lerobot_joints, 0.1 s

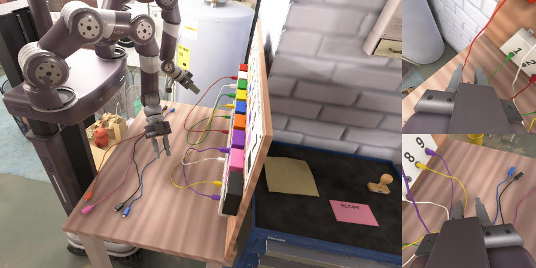R joints -47 51 36 95 102 -45 2, 363 -91 111, 39 -59 -70, -83 -55 0, 30. L joints 18 25 58 105 17 -53 3, 402 356 166, 57 43 -70, 61 -80 0, 30. Torso joints 842. Base. Camera 566 -735 769, -8 77 -63, 98 17 8
{"right_j1.pos": -46.9, "right_j2.pos": 51.1, "right_j3.pos": 35.6, "right_j4.pos": 94.6, "right_j5.pos": 101.8, "right_j6.pos": -44.9, "right_j7.pos": 2.1, "right_grip.pos": 32, "left_j1.pos": 18.1, "left_j2.pos": 24.6, "left_j3.pos": 57.8, "left_j4.pos": 105.5, "left_j5.pos": 17.0, "left_j6.pos": -52.9, "left_j7.pos": 3.4, "left_grip.pos": 32, "t1.pos": 842.4, "forward.pos": 0.0, "left.pos": 0.0, "turn_left.pos": 0.0}

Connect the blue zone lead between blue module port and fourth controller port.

{"right_j1.pos": -40.1, "right_j2.pos": 51.0, "right_j3.pos": 37.4, "right_j4.pos": 95.5, "right_j5.pos": 102.0, "right_j6.pos": -44.3, "right_j7.pos": 5.6, "right_grip.pos": 32, "left_j1.pos": 13.5, "left_j2.pos": 28.2, "left_j3.pos": 60.4, "left_j4.pos": 103.7, "left_j5.pos": 25.0, "left_j6.pos": -56.3, "left_j7.pos": 7.4, "left_grip.pos": 32, "t1.pos": 842.4, "forward.pos": 0.1, "left.pos": -0.1, "turn_left.pos": 0.0}
